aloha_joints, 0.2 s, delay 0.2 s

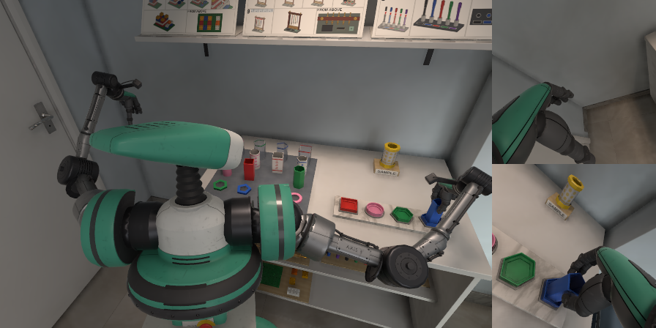R joints 143 120 -92 73 83 -79 -32, 275 -772 96, 0 -2 -100, 95 -32 1, 30, tips 15 24 124, 24 69 125, 6 70 125, -10 43 56, -22 42 51. L joints 105 43 -42 73 58 -97 16, 669 327 287, 0 0 -100, -100 0 0, 96, tips 15 12 123, 21 -106 124, 4 -106 125, -13 -107 122, -28 -104 102. Torso joints 116. Base. Camera -380 -150 784, 81 2 -59, -1 -100 -5
[1.837, 0.756, -0.739, 1.273, 1.017, -1.701, 0.272, 1.00, 0.015, 0.012, 0.123, 0.021, -0.106, 0.124, 0.004, -0.106, 0.125, -0.013, -0.107, 0.122, -0.028, -0.104, 0.102, 2.496, 2.095, -1.611, 1.271, 1.447, -1.373, -0.558, 0.32, 0.015, 0.024, 0.124, 0.024, 0.069, 0.125, 0.006, 0.070, 0.125, -0.010, 0.043, 0.056, -0.022, 0.042, 0.051, 0.116, 0.000, 0.000, 0.000]

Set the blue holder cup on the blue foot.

[1.837, 0.756, -0.739, 1.273, 1.016, -1.701, 0.272, 1.00, 0.015, 0.012, 0.123, 0.021, -0.106, 0.124, 0.004, -0.106, 0.125, -0.013, -0.107, 0.122, -0.028, -0.104, 0.102, 2.496, 2.097, -1.615, 1.272, 1.448, -1.370, -0.559, 0.36, 0.015, 0.021, 0.125, 0.024, 0.071, 0.125, 0.006, 0.072, 0.125, -0.010, 0.044, 0.056, -0.021, 0.041, 0.051, 0.116, 0.000, 0.000, 0.000]
